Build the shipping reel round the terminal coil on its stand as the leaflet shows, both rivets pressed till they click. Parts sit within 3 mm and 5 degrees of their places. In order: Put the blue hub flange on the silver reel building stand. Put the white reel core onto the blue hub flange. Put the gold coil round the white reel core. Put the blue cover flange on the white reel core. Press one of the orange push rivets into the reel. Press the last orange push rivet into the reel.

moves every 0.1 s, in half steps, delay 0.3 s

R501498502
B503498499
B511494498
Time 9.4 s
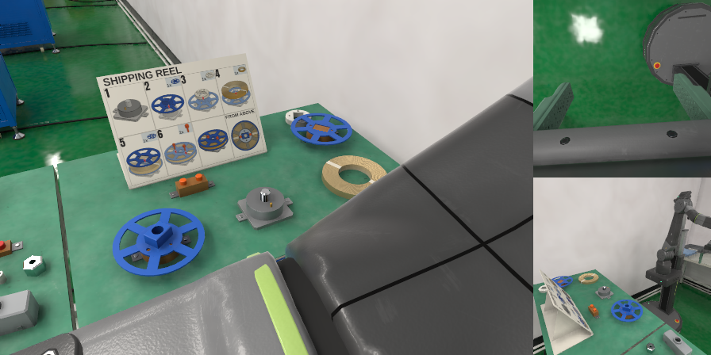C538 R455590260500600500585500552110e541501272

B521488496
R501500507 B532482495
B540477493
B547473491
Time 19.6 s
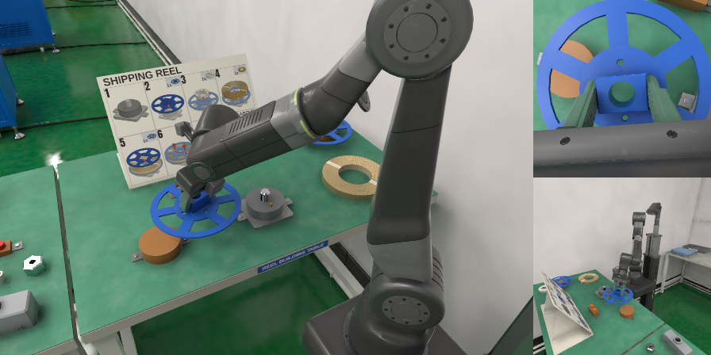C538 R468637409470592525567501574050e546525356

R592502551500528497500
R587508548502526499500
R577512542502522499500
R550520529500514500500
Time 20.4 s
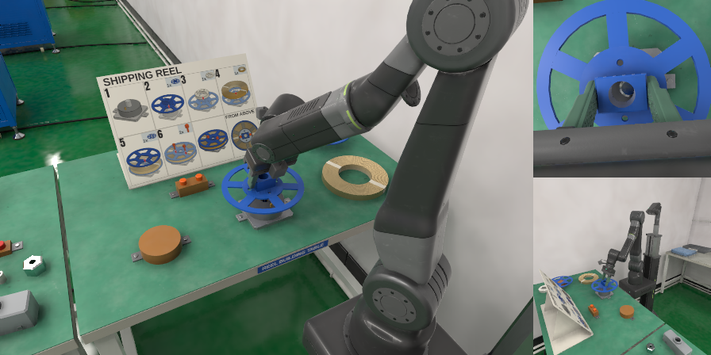C538 R504640428481592533589501546050e557523356

hold
R500500500
R500504500502500499500
R500506500503498500500
R499508498
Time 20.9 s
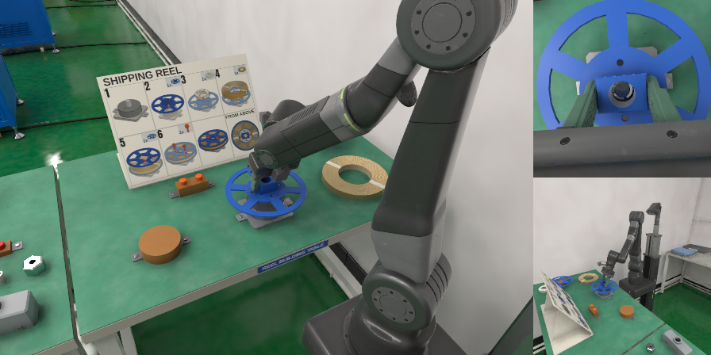C538 R505643429482592534590501545050e555524358

R500510500
R500510500
R502510499
R502510499
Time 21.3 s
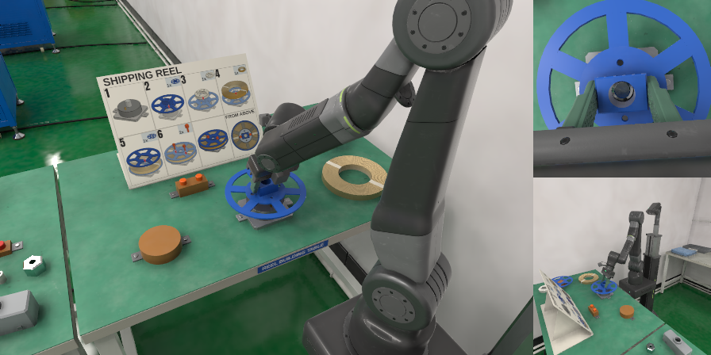C538 R505644429482592535589500545050e554524358

R500510500
R500510500
R500510500
R502510499
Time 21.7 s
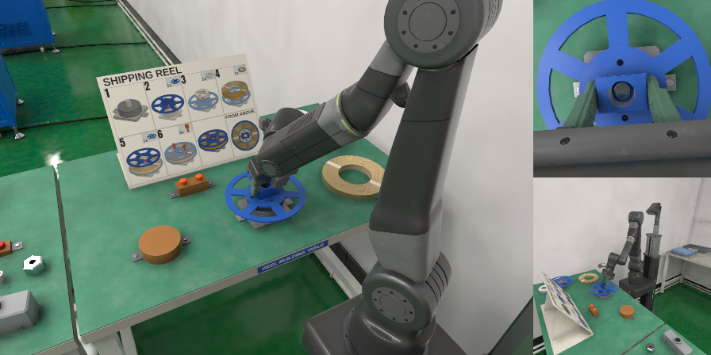C538 R505647429482592535589500545050e552524360

R502510499
R500510500
R500506500
hold
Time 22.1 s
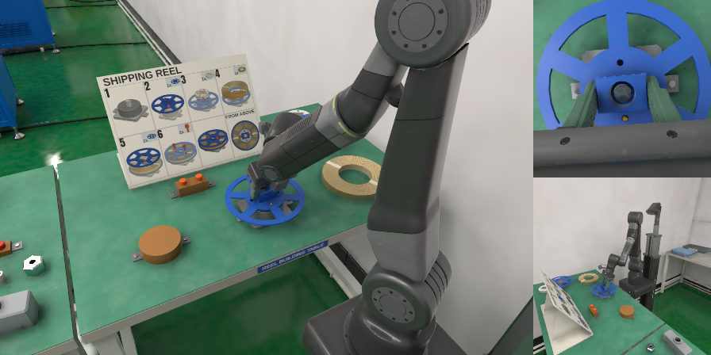C538 R505649429482592535589501545050e550525362

hold
R502504499500500500512
R502498499
R502478499
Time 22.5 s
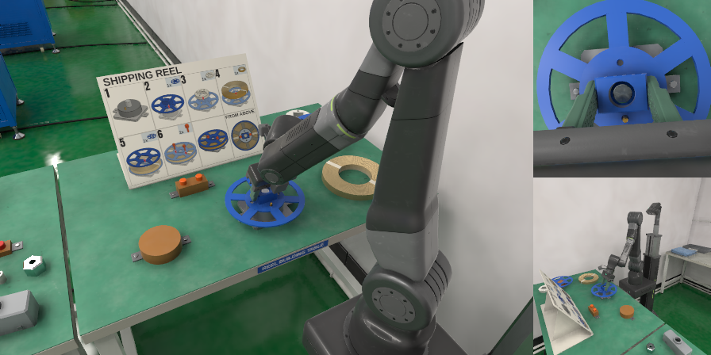C538 R505650429482592535589500545050e549525363

R503454503
R511442525
R519448551
R527470576500498500500
R531490594500496500500
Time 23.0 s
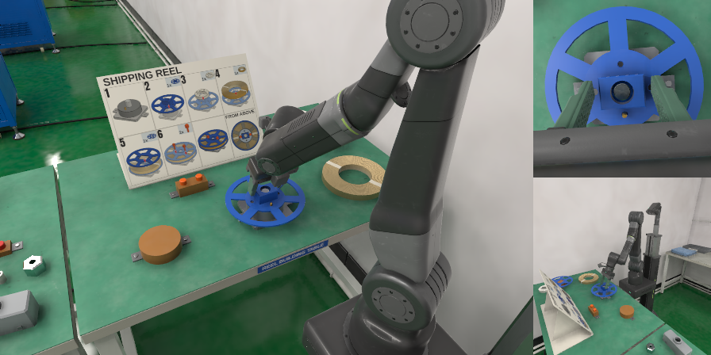C538 R505644430482592535589500545062e553524359

R535500601
R536502600503498500500
R536500600503496500500
R535500601503496500500
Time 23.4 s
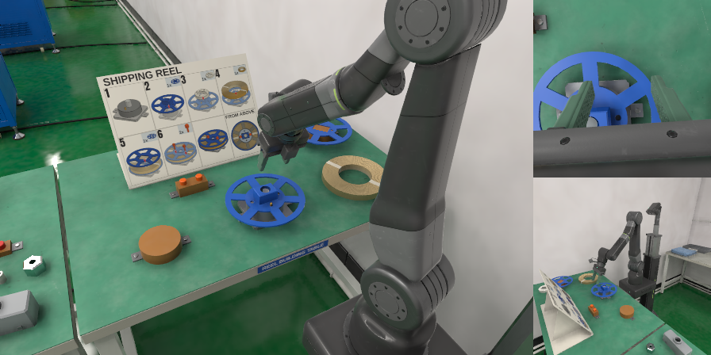C538 R511638447481592534588501547062e554524363

R535500601503496500500
R535500598
R535500598503498500500
R532500598503496500511
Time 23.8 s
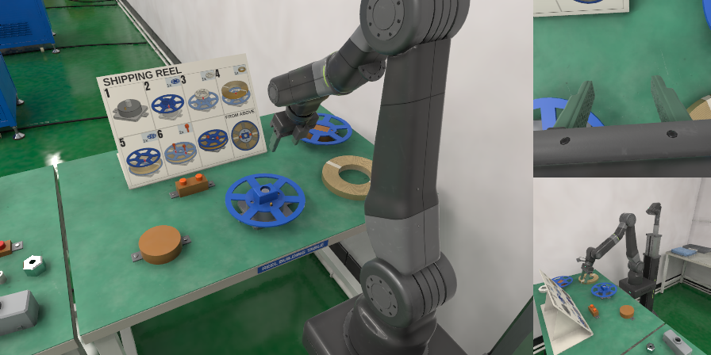C538 R519639470479591535587501550062e551528377

R531498599
R528498599503498500522
R525498602503496500500
R522498601503496500523
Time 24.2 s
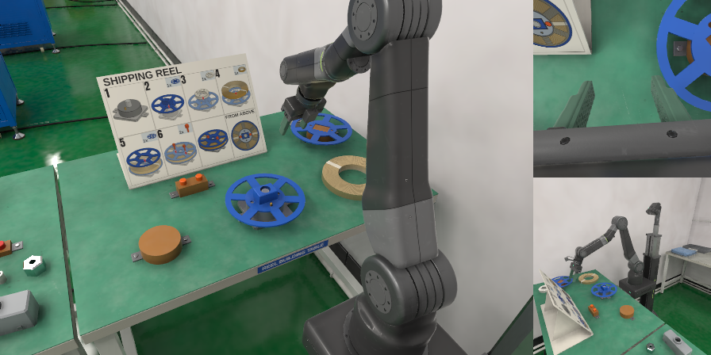C538 R526639492478591535585501552062e550533393

R522502601
R521506600503498500506
R520520596501496502500
R519536588
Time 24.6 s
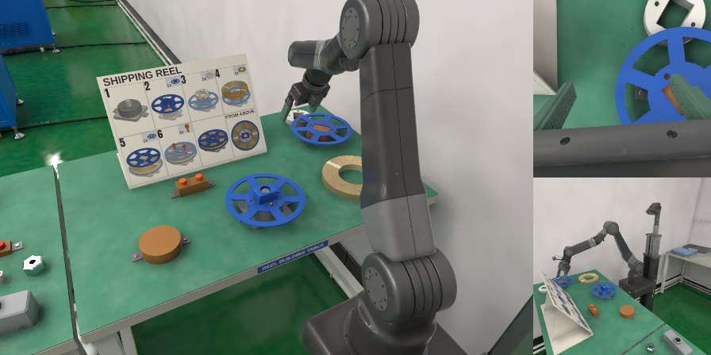C538 R532639515477591535584500554104e550542409

R516548572
R512550552503500500500
R508538532
R504524515
